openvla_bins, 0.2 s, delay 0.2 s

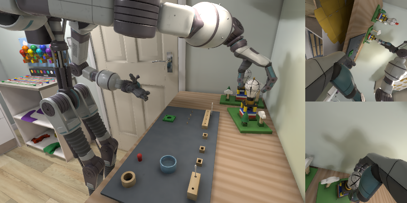R 433 -69 683, 7 92 39, 70 24 -68, 69, tips 21 13 153, 34 103 155, 9 103 155. L -77 -94 907, 6 -27 -96, -64 -75 17, 119, tips 21 14 152, 30 -130 154, 6 -130 154. Base. Camera 415, -7 -91 -40

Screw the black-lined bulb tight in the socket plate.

128 127 128 124 71 102 148 128 128 128 128 128 128 128 128 128 128 128 128 128 128 128 255 128 128 128 128 128 128 128 128 128 128 128 128
